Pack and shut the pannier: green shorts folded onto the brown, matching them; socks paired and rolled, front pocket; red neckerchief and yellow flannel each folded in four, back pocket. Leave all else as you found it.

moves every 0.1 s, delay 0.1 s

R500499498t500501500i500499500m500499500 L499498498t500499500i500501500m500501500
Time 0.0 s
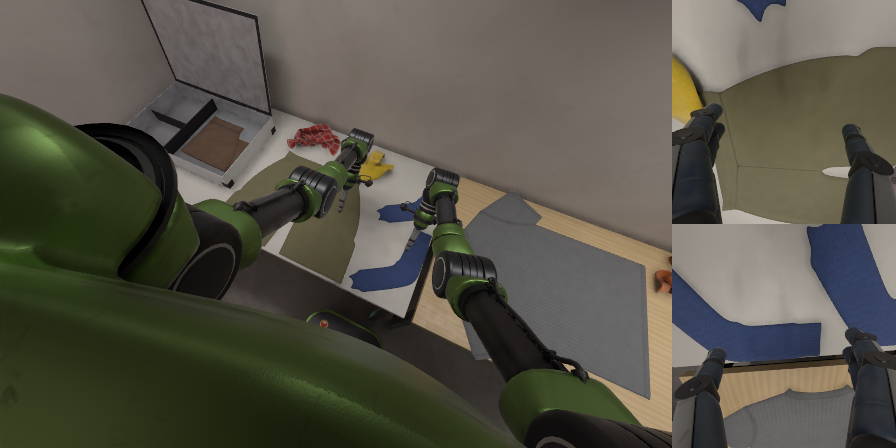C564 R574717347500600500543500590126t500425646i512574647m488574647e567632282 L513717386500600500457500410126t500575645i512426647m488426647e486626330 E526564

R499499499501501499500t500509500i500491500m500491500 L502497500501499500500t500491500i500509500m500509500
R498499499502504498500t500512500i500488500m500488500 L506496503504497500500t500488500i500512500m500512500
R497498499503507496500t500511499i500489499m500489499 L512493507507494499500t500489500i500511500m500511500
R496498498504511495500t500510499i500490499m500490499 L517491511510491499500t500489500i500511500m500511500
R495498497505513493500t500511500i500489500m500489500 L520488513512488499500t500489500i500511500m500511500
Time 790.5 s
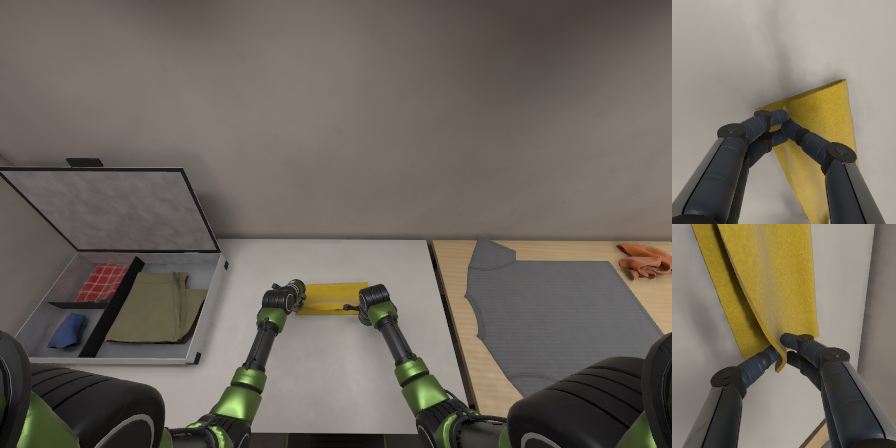C552 R529739341499581559506441580000t500491646i512505647m488507647e557659244 L465739339500600506538494592000t500506644i512495647m488499644e446659238 E500552

R501506491502499499500 L500505492
R501506493502498499500 L500507498496500500500
R501507495502498499500 L500509501
R501506496 L500509504497500500500
R501505497501499499500 L500508504
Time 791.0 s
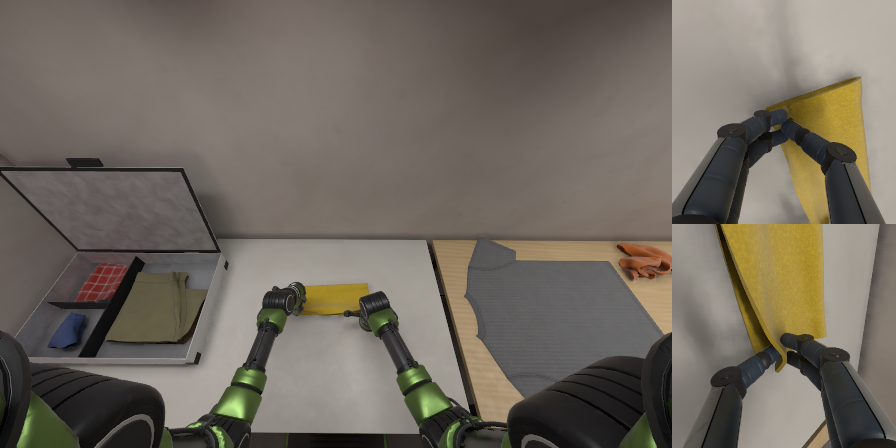C552 R529742338499579561504439579000t500491646i512505647m488507647e558659242 L466742337500600502538498592000t500506644i512495647m488499644e446659239 E500552

L500505504
R501502498 L500504503
hold
hold
hold
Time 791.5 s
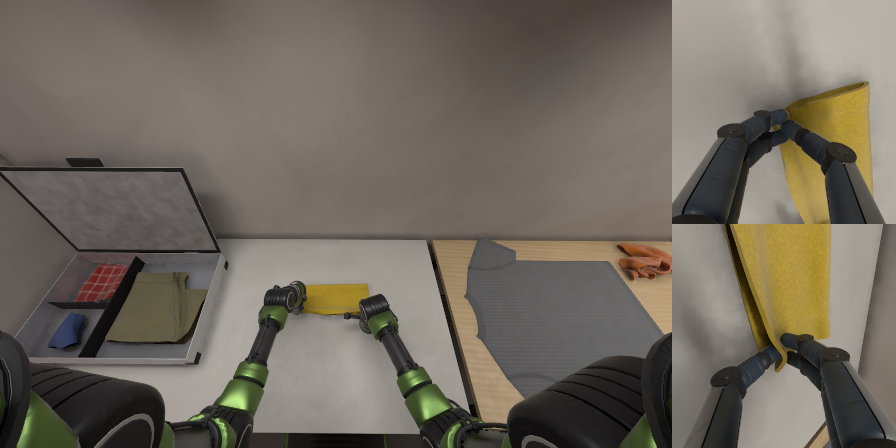C552 R529743338499579562502438579000t500491646i512505647m488507647e558659241 L466744339501600500538500592000t500506644i512495647m488499644e447659242 E500552

hold
R500499499t500519490i500485493m500485493 L500499499t500488494i500512494m500504498
R500498498t500508495i500496496m500495496 L500498499t500499498i500501497m500495500
R500497497t500495499i500509499m500507499 L500497499t500511501i500489499m500484502
R500497497t500491499i500513499m500511499 L500497499t500516502i500486500m500482503
Rt500489500i500513500m500511500 Lt500516502i500486500m500482503
Rt500493500i500508500m500507500 L500498499t500508501i500493501m500487502
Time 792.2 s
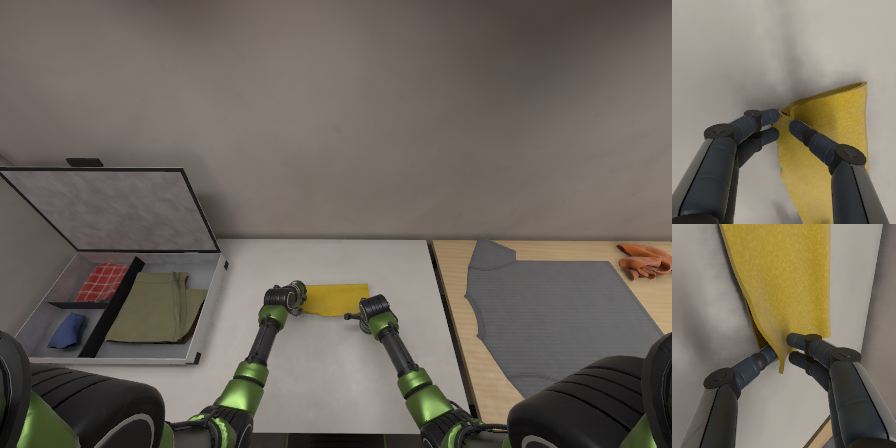C552 R529743337500579562503439579016t500483645i512516646m488516646e559659240 L466743339500600500538500592020t500519645i512482646m488483646e447659242 E500552

R500499499t500498500i500503500m500502500 Lt500502500m500495500
Lm500501500
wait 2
R500499495 L500496499
R500498491 L500492499
R500496485500501501500 L500487499500501501500
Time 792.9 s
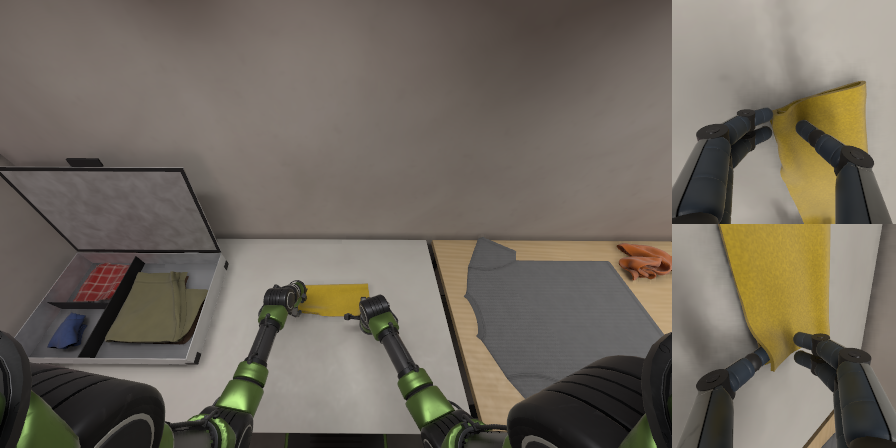C552 R529742336500579562503438579021t500481645i512519646m488518646e559659239 L466742339500600500538500592025t500522645i512479647m488480647e447659241 E500552

R500493482499502501500 L500483499501503501500
R500487481498503503500 L500479499502507501500
R500481483497505504500 L500477498503511500500
R500478488496508506500 L500476499503515500500
R499476494494512508500 L501477499503517501500
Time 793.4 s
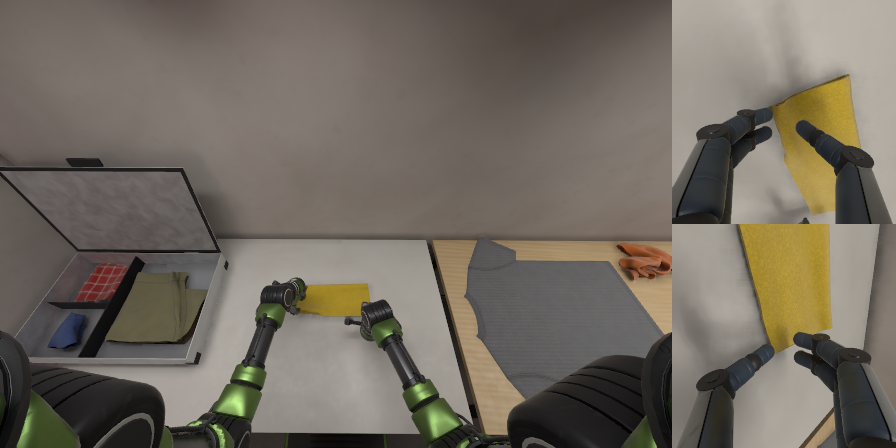C552 R529737330499581559509441580021t500481645i512519646m488518646e561658233 L465734339500600503548497588025t500522645i512480647m488480647e446659239 E500552

R498476498493515509500 L502479498503519501500
R497476501492516510500 L503481497503520501500
R496477501492515510500 L503483496503519501500
R496479501493514509500 L503485496503518501500
R496483501494511507500 L503488496502514501500
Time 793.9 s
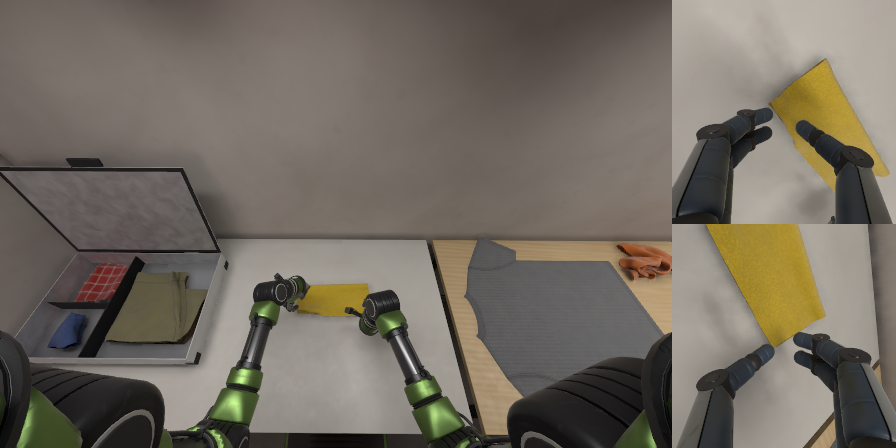C552 R528728329500586550534453581021t500481645i512519646m488518646e560658234 L467727338499600507570495572025t500522645i512480647m488480647e446658236 E500552

R497487501496508505500 L502491497501510501500
R498492501498505503500 L501495498500506500500
L501497499500503500500
hold
hold
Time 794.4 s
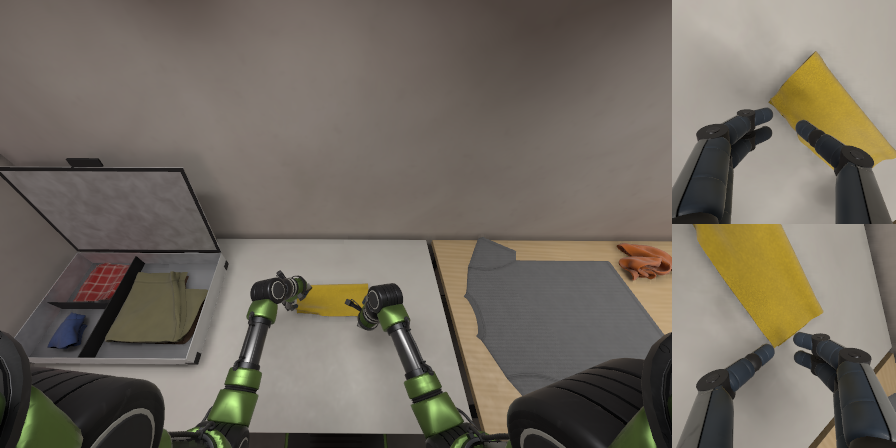C552 R527725330500588547542457580021t500481645i512519646m488518646e560658235 L467724338500600508576495565025t500522645i512480647m488480647e446658236 E500552

hold
R502499498499501501500 L503500501500502500500t500504500i500496500m500496500
R505498497499503502500 L506500502500505500500t500512500i500488500m500487500
R509496496498506503500 L511500505499509500500t500520500i500480500m500480500
R511495495498507503500 L515501506499512501500t500525500i500475500m500475500
R514494494498509504500 L519502508498515501500i500481499
R516494494498510505500 L521503508498516501500i500489499
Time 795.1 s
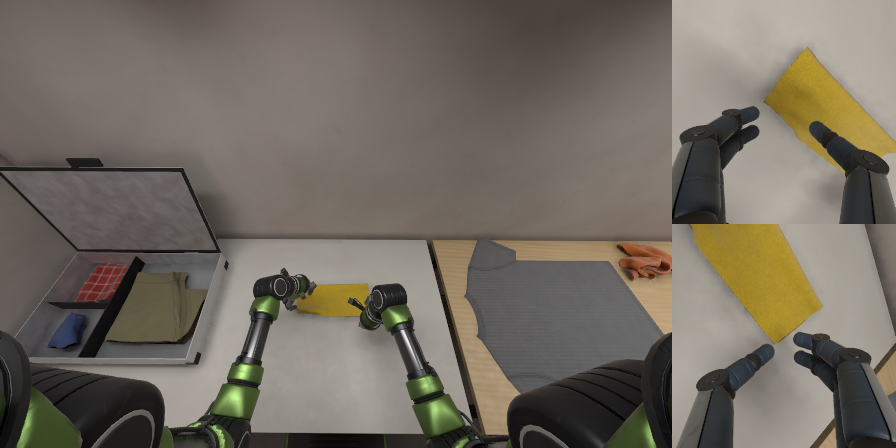C552 R530723329500589545548460578021t500481645i512519646m488518646e560658234 L471725340500600508582496557071t500545646i512457648m488457647e447659241 E500552

R517493494498510505500 L522504508498517500500
R518493493497510505500 L523505508498517500500
R518492494497510505500 L523506508498517500500
R519491494497511505500 L523507508498517501500
R519491494497512505500 L525509508498517501500
